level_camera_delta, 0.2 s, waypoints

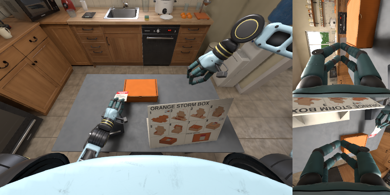R 209 337 316, -38 93 0, -93 -38 0, 0, tips 19 -8 130, 19 5 130, -19 6 130, -19 -7 130. L -154 495 293, 24 17 96, 0 98 -18, 0, tips 18 4 131, 19 -8 131, -19 -8 130, -19 4 129. Base. Head 0 57. Camera 663, 0 84 54, 100 0 0

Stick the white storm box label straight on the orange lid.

R499500499t500501500i500496499m500497499r500503499 L499500499500500500500t500493496i500512495m500511495r500491495 B545507500
